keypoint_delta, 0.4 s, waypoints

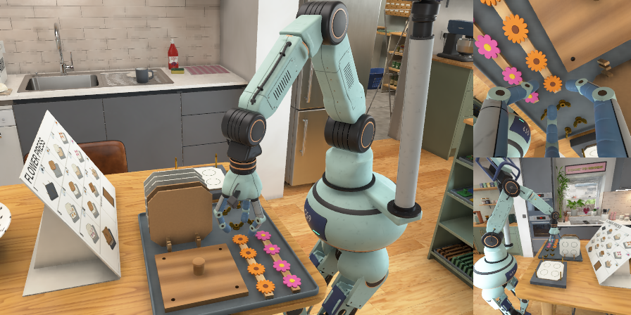R 24 536 810, 1 100 1, -72 0 69, 50, tips 0 -33 147, 29 17 147, -28 16 147. Base. Camera 1545, 1 40 91, 100 -2 0

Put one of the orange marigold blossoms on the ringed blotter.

R502527502505500496498501501t500498500i501501500m499501500 B500500500
